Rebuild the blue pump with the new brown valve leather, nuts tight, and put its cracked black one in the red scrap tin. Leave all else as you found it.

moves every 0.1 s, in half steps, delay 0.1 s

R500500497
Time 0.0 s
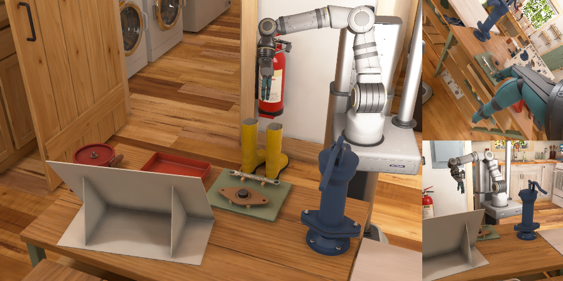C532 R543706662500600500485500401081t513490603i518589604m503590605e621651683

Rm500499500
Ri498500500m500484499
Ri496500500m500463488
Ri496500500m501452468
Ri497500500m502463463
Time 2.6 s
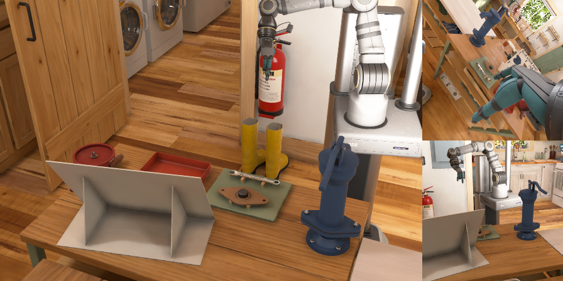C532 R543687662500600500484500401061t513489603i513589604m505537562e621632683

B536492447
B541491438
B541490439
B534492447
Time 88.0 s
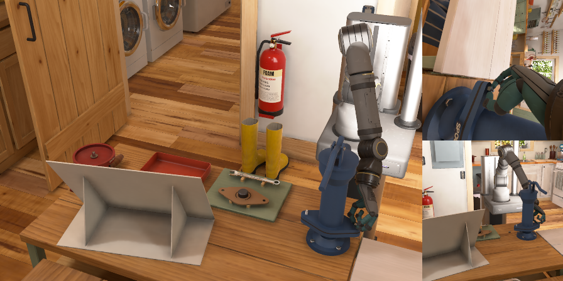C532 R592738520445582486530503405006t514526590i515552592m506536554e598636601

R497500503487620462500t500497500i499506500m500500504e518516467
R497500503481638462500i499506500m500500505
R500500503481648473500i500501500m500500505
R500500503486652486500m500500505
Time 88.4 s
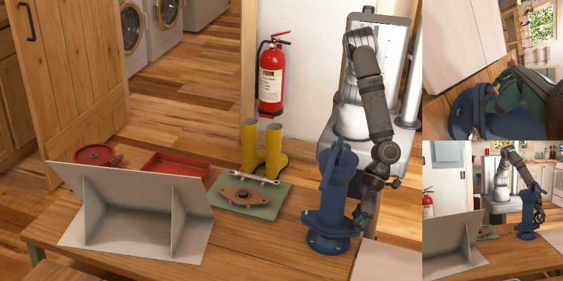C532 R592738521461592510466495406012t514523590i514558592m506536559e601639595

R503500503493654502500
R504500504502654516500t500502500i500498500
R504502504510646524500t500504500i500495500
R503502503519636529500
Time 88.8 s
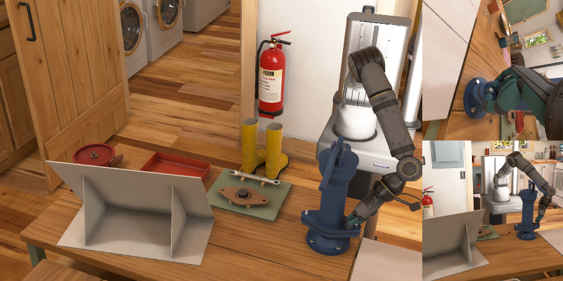C532 R592738522477592533409491459009t514524590i514555592m506536562e605652581

R503502503523612525500t500500501i501495500
R500502503520582520500t501498500
R497502503514550511500t501500500i500499499
R496502501507524507500t502503499i501497498m500500498
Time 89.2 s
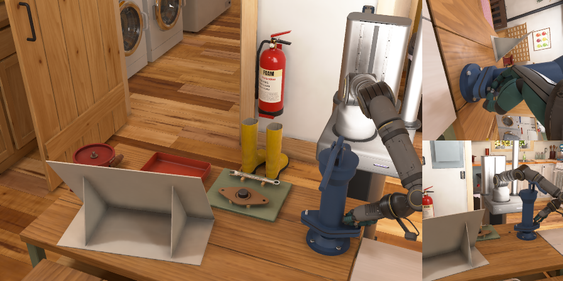C532 R593738522487586550402483505006t513525590i515551592m506536562e609668572

R497502500503508503500t502506498i501495497m500500497
R497502500499498501500t502507498i501493497
R497502500493474496500m500500497
R496500501486442489500m500500497
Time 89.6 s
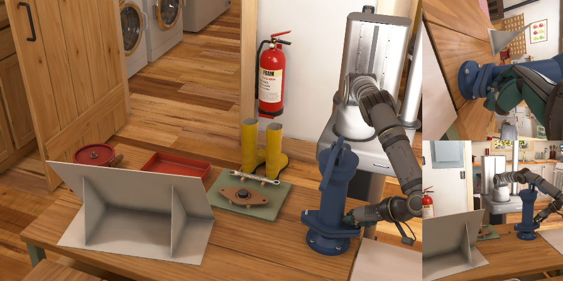C532 R593738523489585552402481510003t513527589i515549590m506536559e611674570

R496502501481412482500t502506498
R496502501480392475500m500500497
R497502503484380473500
R499502501493374479500
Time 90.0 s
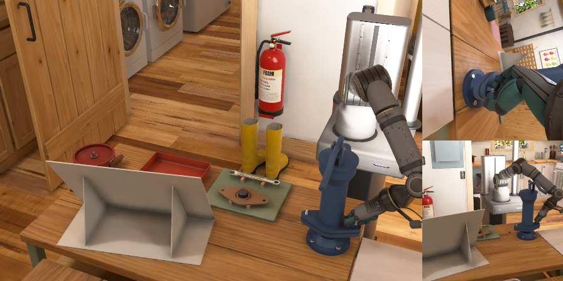C532 R592738522478590537405489470003t513527590i515548590m506536556e607658577

R499502501500370486500t502507497m500501498
R500502500504368493500
R501502501510370501500
R503502503516372513500
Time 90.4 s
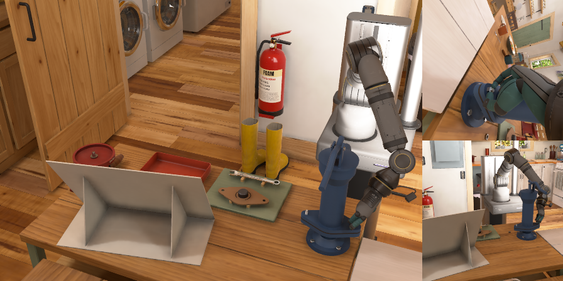C532 R592738521465593514452495413004t514527590i516548590m506537554e601641593

R504502501519374527500
R504502501517376537500e485480536
R504502501513392535500
R503502503509426525500
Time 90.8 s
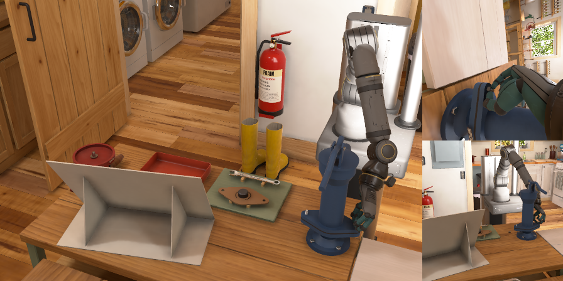C532 R592738520450586496508500400004t514527590i515549590m506537553e601637598

hold
R501502501502482507500
Rt500503499i500496499
R499502501500496503500t501500500i500499500
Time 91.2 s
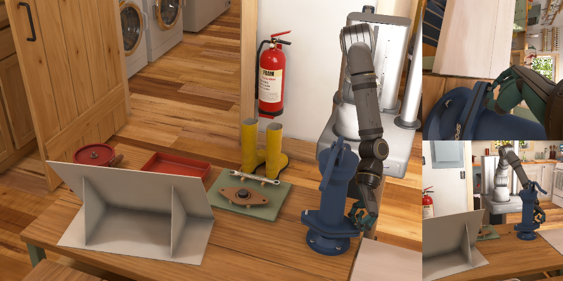C532 R592738520445582485532504405003t514528590i515549591m506537553e599636600

R499500501499496501500t500499500i500501500
Rt501498500i500501499
R497500500499498501500t500497500i500502499
Rt500496500i500502499
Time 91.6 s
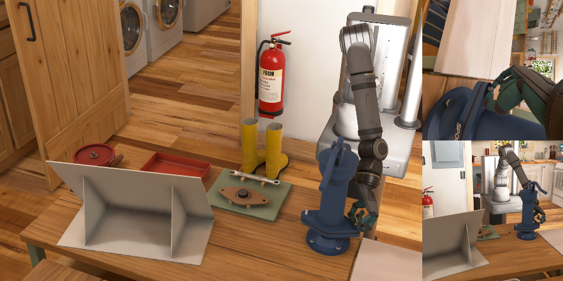C532 R592738520445582484534504406005t514527589i515552591m506537553e598636601

Ri500503500
R499498499500500500500
Rm500500501
hold
Rm500499503
Rt500500501i499501501m500500505
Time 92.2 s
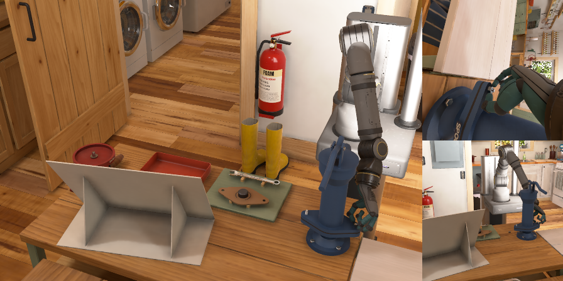C532 R592738520444581483534504406010t514523590i515555590m506537554e598636601

R499500501500504497500m500499506
R499500501497538486500m499500505
R497498503494580469500
R499500501488616461500t500499500i500501500e519514469
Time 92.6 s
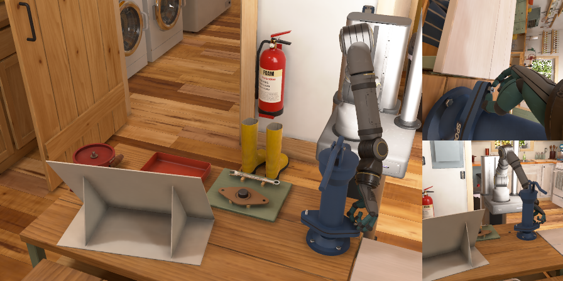C532 R592738520446583487526503404010t514523590i514555591m505536561e600636600

R499500501483636461500m500500501
R499500504481646473500
R500500506486652486500m500500501
R503500506493654502500
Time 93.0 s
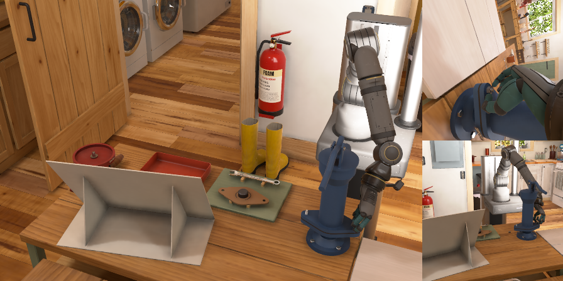C532 R592738521461592509468495406011t514523590i514556591m505536562e601639595

R504502504502654513500t500502500i500498500
R506502503512646522500t500505500i500495500
R504502501520638528500
R503502503522614527500i501495500
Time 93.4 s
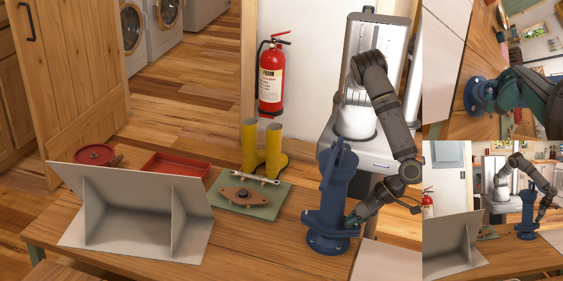C532 R592738522476592532410492458009t514524590i515555591m505536562e605651581

R500502503519584521500t501497500i501495500
R497502503513552513500t501499499i500499499
Rt502502498i501497498m500500498
R497502500503508503500t502506498i501495497m500500497
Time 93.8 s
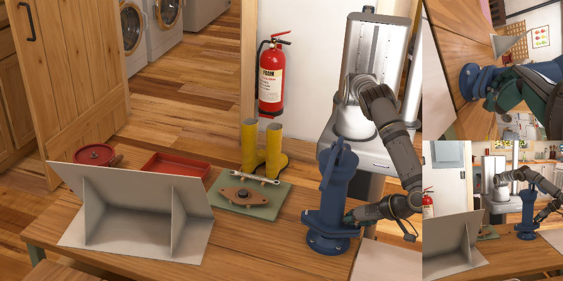C532 R593738522489585551402482509006t513525590i515550591m505536562e611673570

R497502500499498501500i501495497
R496500499494476497500t502506499i501494498m500500497
R496500501487446490500m500500497
R496502501481414482500i501494498
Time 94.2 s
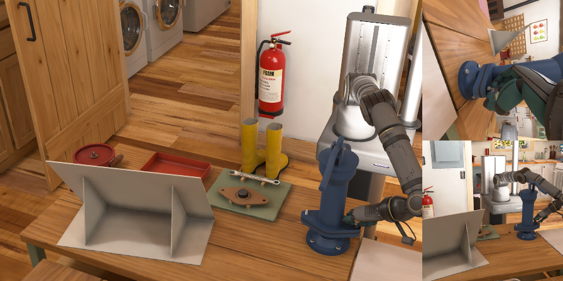C532 R593738522488585551402482507003t514527589i516549590m505537558e610669571

R497502503480392475500t502507497i501493497m500500497
R497502503483380472500t502508497
R500502503491374477500
R500502503498372484500m500500498
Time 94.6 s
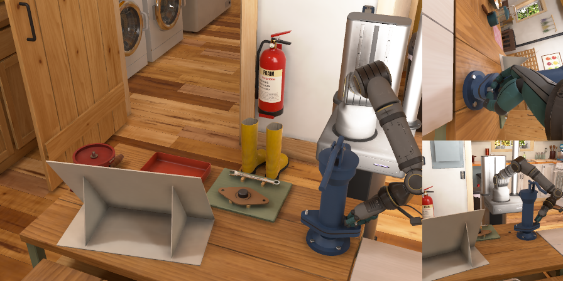C532 R592738522477591534407490463003t514527590i516548590m505537555e606653580

R501502501504370493500
R501502501508370500500
R504502501516372513500i500494498m500501499
R504502501519374524500
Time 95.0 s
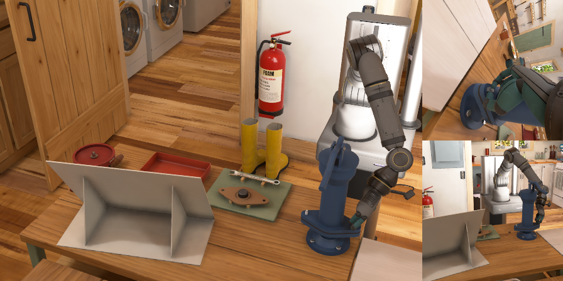C532 R592738521464592512458495409003t514527590i516548590m505537554e602639595

R504502501517376537500
R503502503513390538500e481488529
R501502501509422528500
R501502501504456516500
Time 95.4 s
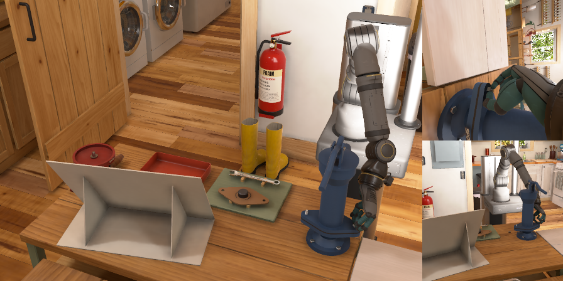C532 R592738520449585493513500401003t514528590i515549591m505537553e601636599

R500502500502480507500
Rt501504498i501496498
R500500500501496501500t500501500i500499500
R500500500500498500500t500499500i500501500
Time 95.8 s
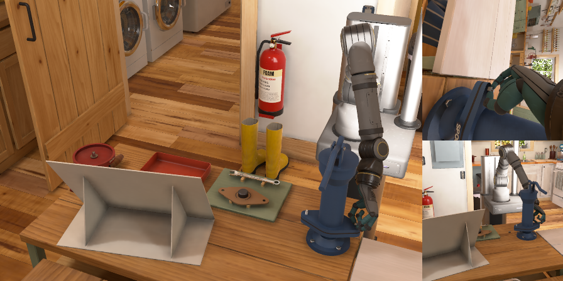C532 R592738520445582485532504405003t514528590i515549592m505538553e599636601

R497500500499498501500t500498500i500501500
R497500500499514496500t500497500i500502500
R496500501494554480500t500497500i500502500
R496500501491594466500t500496500i499505500m500499503
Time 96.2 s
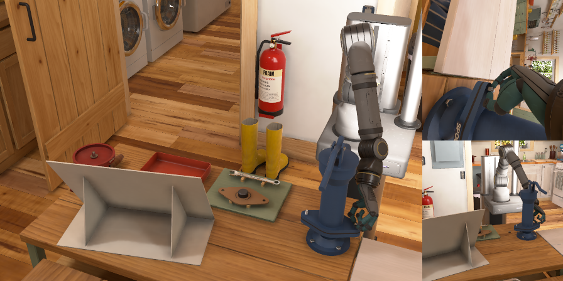C532 R592738520445582484533504406006t514526590i515551592m505538553e599636601

R496500501484626459500i499505500m500499506e517518466
R497500500481642465500i499505500m500499506
R499500501483650478500i500501500m500500505
R501500501487654493500m500500504
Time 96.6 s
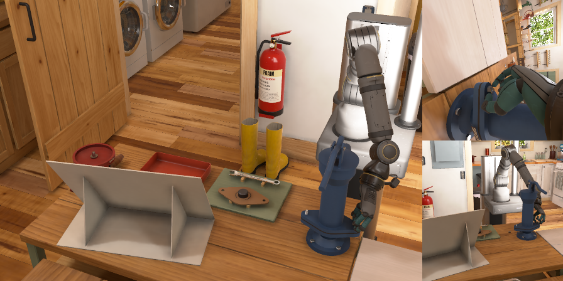C532 R592738521458591506479496402011t514523590i514557592m505536558e602638597

R503500503496654507500
R504500504504652518500t500504500i500496500m500500502
R504502504514642525500i501495500
R503502503522632529500i501495500
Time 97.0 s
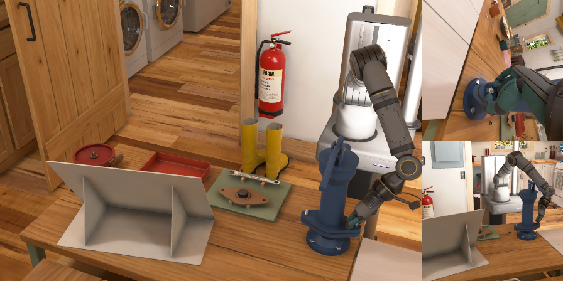C532 R592738521474592528415493447011t514523590i514556592m505536562e605648584

R501502501522604524500t501500500i501495500
R499502501517572517500t501498500i500499499
R497502503510540510500t501501499i500498498m500500499
R497502503t502504499i501496497m500500497
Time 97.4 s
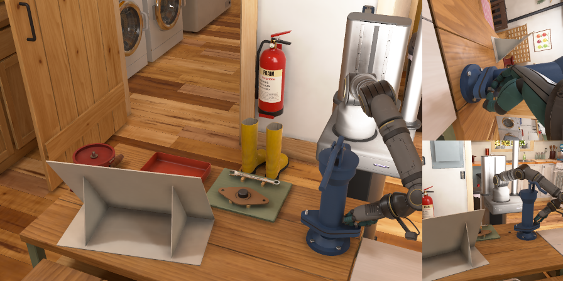C532 R593738522488586550402483506006t513525590i515551591m505536562e611672570

R497502500503504503500t502506498i501494497
R497500500500492500500m500500497
R497500500491464494500t502506499i501494498m500500497
R496500501484434487500
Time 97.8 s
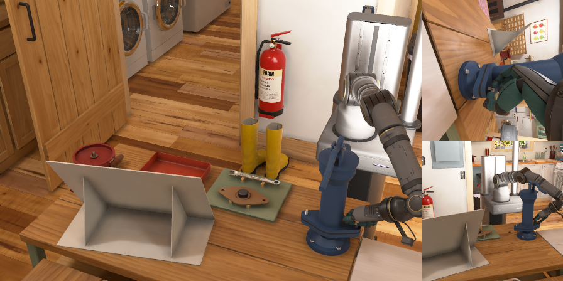C532 R593738522489585552402481510003t514527589i516550590m505536559e612673570

R497500503479406479500i501494498m500500497
R497502503478388473500t502507498i501493498
R499502504486378475500
R500502503496372482500t502508497m500500498
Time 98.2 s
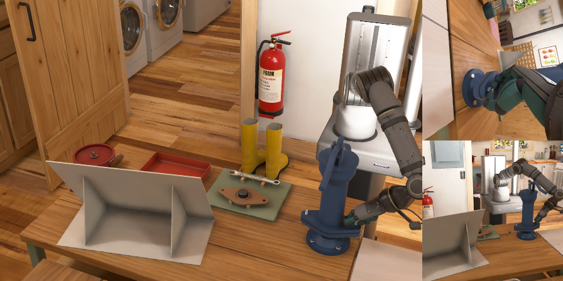C532 R592738522479590538405489472003t514527590i516549590m505536556e607656578

R500502503503370489500
R501502501506370494500
R501502501513370504500t501508496m500501499
R503502503517372517500
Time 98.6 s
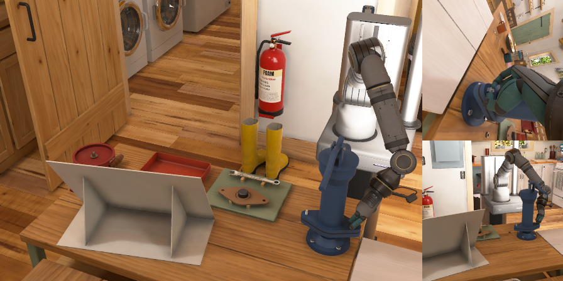C532 R592738521467593517442495419003t514527590i516548591m505536554e603642591

R504502501519374529500
R504502501516378538500
R501502501512402534500
R501502501507436524500
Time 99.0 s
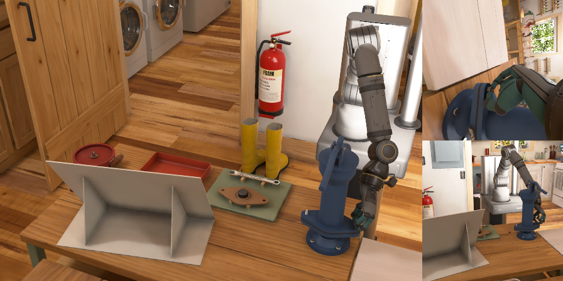C532 R592738520451587497505499400003t514527590i516549591m505537553e602636598

hold
Rt501506497m500501499
R499500501500494503500t500503499i500497499m500500499
Rt500499500i501500500m500499500
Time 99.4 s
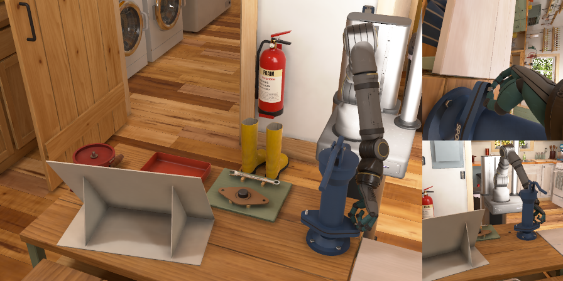C532 R592738520445582485531504405003t514528590i516549591m505538553e601636600

R499500501499496501500i500501500m500499501
R497500500t500497500i500501500
Rt500497500i500502500
Rt500495500i500503499
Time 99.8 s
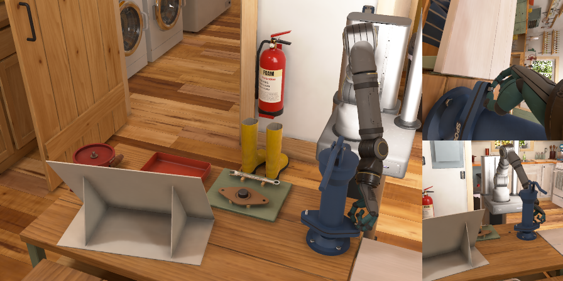C532 R592738521444582484534504406006t514526590i515552592m505537553e600635601

Rt500497500i500504499
R497500497500500500500
hold
Ri500501501
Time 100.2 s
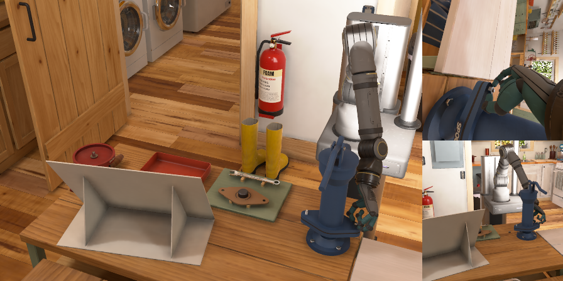C532 R592738521444582484534504406011t514523590i515555591m505537554e600636601

Ri500499501
R497498500497530489500e503502494
R497500500493572473500
R496500501488612463500
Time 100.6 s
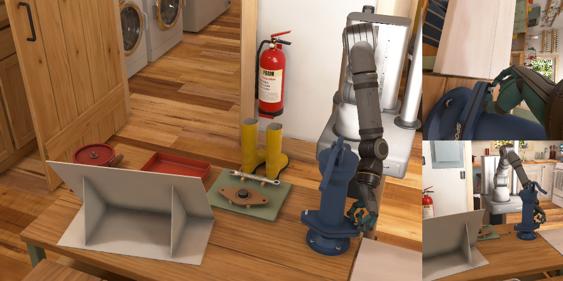C532 R592738520445583486529503404011t514523590i516555591m505537554e600636601

R497500503484634459500i499501500m500500503
R499500504483646469500m500500505
R501502504484650482500m500500505
R504502504490654499500t501500501m500500505
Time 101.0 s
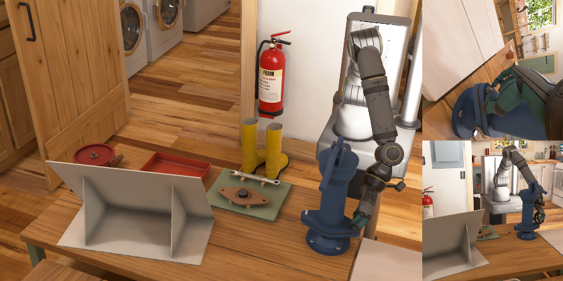C532 R591738521462592511462495408011t514523590i515555592m505537557e603638596

R504502504500654511500i500499500m500500505
R504502504509648523500t501504501i501495500
R504502504517638528500t500505500m500500502
R503502503522620527500i500495500
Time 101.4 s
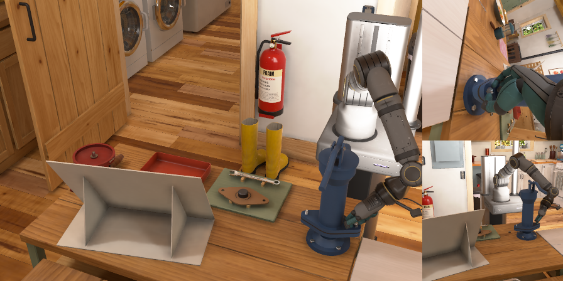C532 R592738522477591534408491463008t514524591i515553592m505537562e607650582

R501502501519590521500t501499499i500500499
R499502501514560514500t501501499i500498499m500500499
Rt502504498i501496497m500500497
R496502501504512504500t502506498i501493497
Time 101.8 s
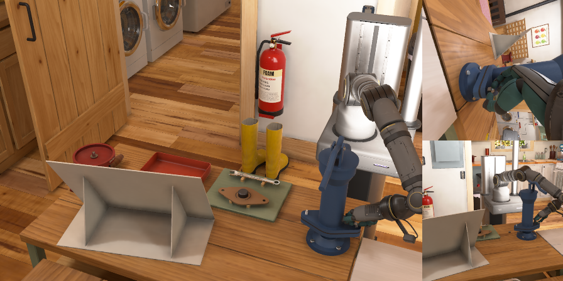C532 R593738522489585551402482508005t513526590i515551591m505537562e612670571

R496502501501500501500m500500497
R496502499497482497500t501506498i501494498m500500497
R496502501489452492500i501494498
R497502503481422485500m500500497
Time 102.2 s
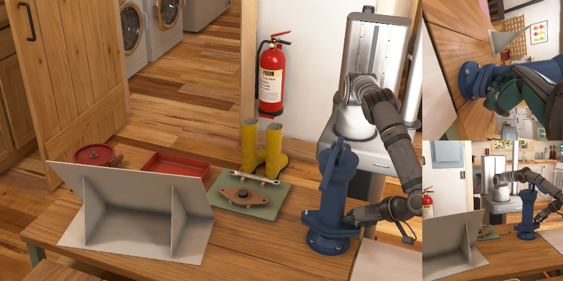C532 R593738522487586550402483504003t513527589i515550591m505537558e612670571

R497500503478398476500t502506498
R497500503481384473500m500500497
R500500503490376476500
R500500503497372483500
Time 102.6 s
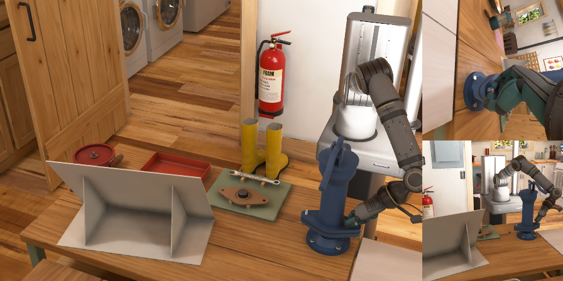C532 R592738522476591533409491459004t513527590i515548590m505537555e608654579

R500500503503370491500t502508497m500501498
R501502501507368498500
R501502501514370511500
R503502503519372521500
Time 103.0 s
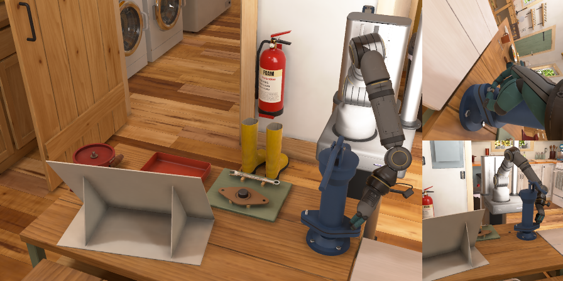C532 R592738521464593513455495411004t514527590i515548590m505538553e604640592

R503502500517376534500e483480537
R501502501516386538500
R501502501510416530500
hold
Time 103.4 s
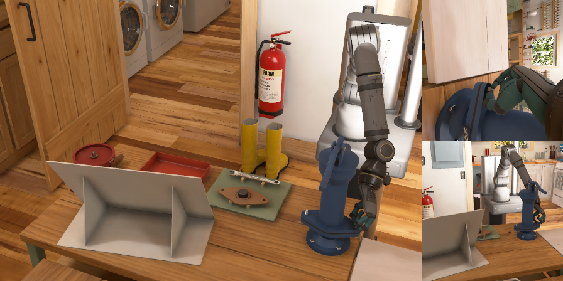C532 R592738520448585492517501402003t515528590i515549591m505538553e602636599

R499502501503478508500
R500500500500490503500t501505497i501495498
Rt500501499i500498499
R500500500499496501500t500499500i500501500
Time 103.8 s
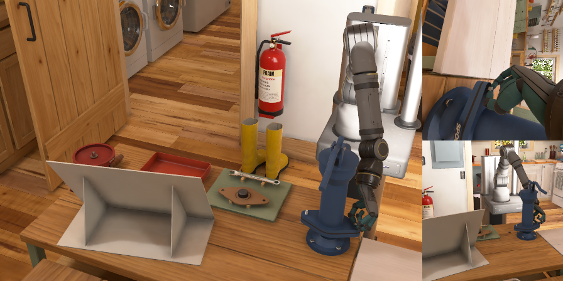C532 R592738520445582485533504406003t515528590i515550591m505538553e601636600

Rt500498500
R497500500499508499500t500498500i500502500
R497498500497546483500t500497501i500502500
R496498501493588468500t500496501i500503500e518506481
